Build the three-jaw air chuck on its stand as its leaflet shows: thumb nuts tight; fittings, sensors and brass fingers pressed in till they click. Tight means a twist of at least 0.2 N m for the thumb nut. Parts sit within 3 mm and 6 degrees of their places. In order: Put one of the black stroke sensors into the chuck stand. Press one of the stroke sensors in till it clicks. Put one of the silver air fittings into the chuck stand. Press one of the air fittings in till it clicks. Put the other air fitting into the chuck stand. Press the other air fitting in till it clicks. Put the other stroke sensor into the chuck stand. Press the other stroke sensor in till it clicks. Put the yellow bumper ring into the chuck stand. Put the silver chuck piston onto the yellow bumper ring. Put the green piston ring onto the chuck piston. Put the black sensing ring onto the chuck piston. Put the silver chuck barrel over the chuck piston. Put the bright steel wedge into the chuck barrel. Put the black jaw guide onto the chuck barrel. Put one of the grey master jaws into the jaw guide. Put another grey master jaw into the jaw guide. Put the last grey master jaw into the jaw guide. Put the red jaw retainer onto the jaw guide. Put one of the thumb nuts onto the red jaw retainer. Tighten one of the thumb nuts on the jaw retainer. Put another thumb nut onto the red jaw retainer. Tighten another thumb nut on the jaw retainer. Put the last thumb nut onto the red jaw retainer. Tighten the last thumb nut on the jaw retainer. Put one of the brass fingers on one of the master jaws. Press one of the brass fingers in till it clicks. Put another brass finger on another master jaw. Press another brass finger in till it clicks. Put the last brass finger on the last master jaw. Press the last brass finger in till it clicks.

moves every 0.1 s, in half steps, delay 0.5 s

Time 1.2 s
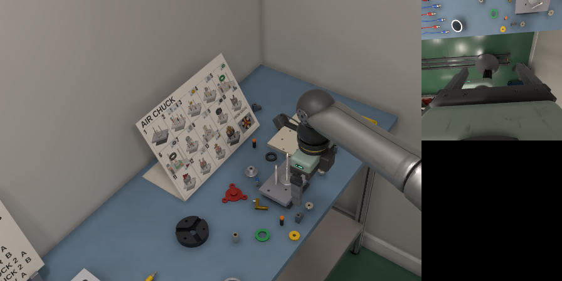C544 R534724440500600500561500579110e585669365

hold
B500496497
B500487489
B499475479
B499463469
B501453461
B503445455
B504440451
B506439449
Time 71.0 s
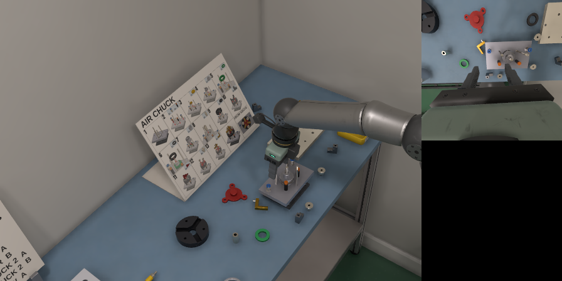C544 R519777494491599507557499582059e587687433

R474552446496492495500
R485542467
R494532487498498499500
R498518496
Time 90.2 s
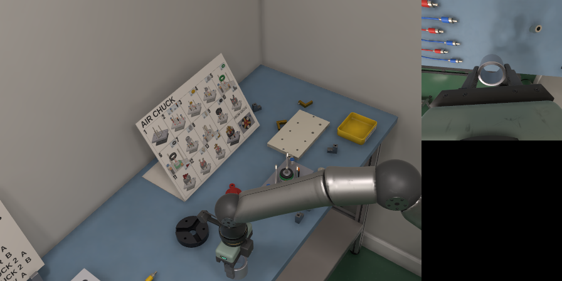C544 R490785434500600500549501587057e572693415

R546456590501506498500
R546456590501506498500
R544458589500506500500
R544456589500506500500
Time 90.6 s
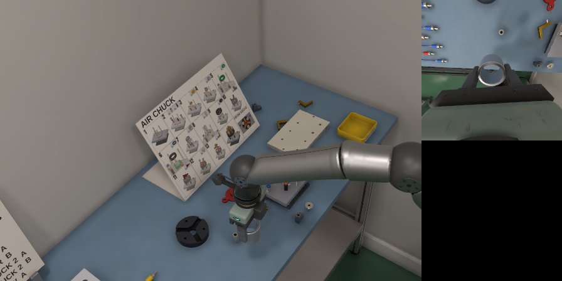C544 R500774454499600499553501585057e580688420

R544456589500506500500
R546458590500506500500
R546460590500506500500
R546474590500506500500
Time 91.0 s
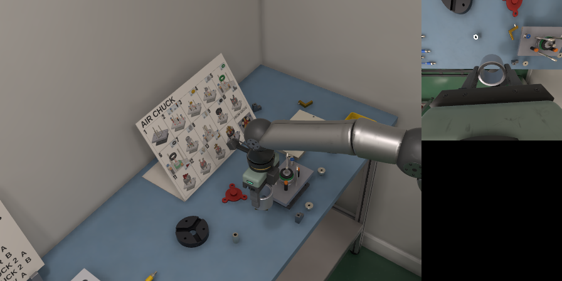C544 R510765473500600500556500583057e585686427

R543496586501506498500
R536534572
R525568551502502501500
R514586527502502501500
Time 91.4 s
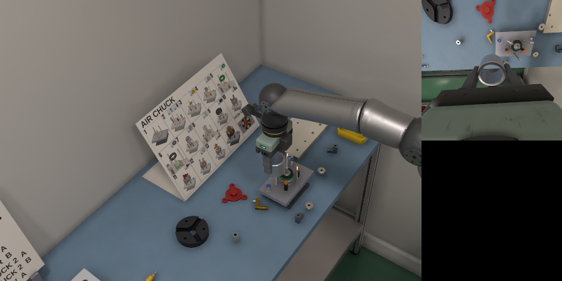C544 R520755493500600499560501580057e588687435

R505588510
R501570503
R500542500
R501518498
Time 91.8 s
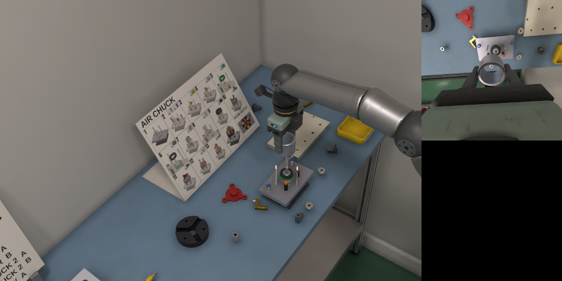C544 R528762509500600500563500578057e588691443

R499506497
hold
R500498500
hold
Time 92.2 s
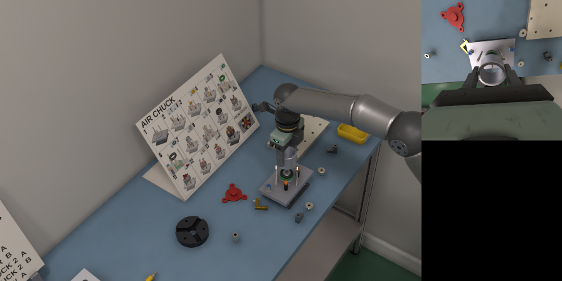C544 R529777511500600500563500578057e586694445

R500504500
R500512500499500502500
R500518500
R500522500e490506496
R498530499e488508497
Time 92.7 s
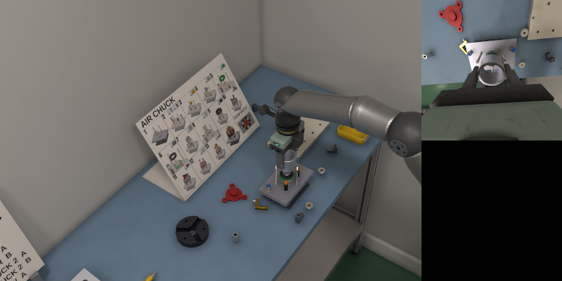C544 R529778511500600500563500578057e586694445

R500534500e491508504
R500536500e494510506
R500536500
R500532500
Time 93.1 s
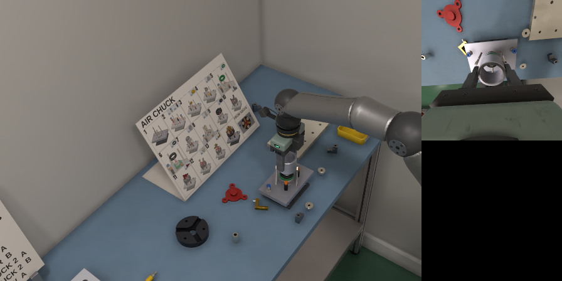C544 R529782510499600499563501578057e585695445

R500526500
R501520498
R500510500
R500502500
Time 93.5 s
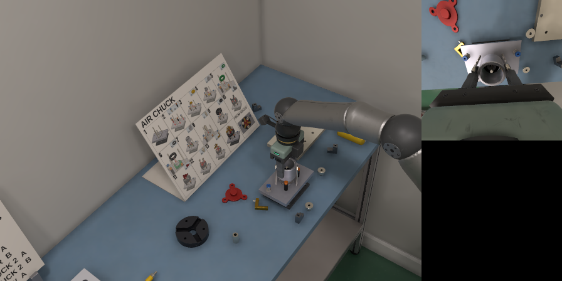C544 R529790510499600500563501578057e583697447

hold
hold
R500500500500500500510
R500500500500500500508
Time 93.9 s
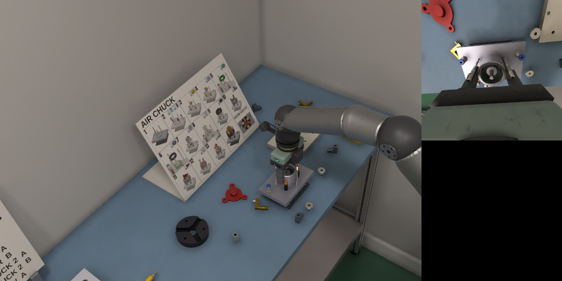C544 R529795510499600500563501578057e582698448

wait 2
R500490500
R500472500
R500446500
R500424500
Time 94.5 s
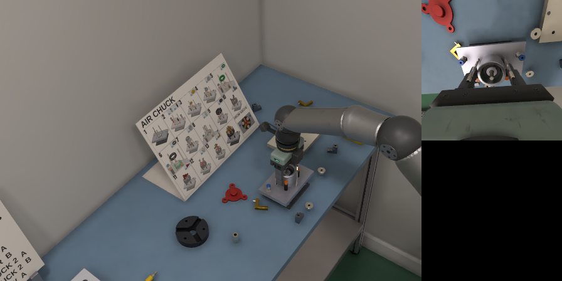C544 R529795510499600500563501578065e582698448

R500410500
R499406497
R490420489
R479448477
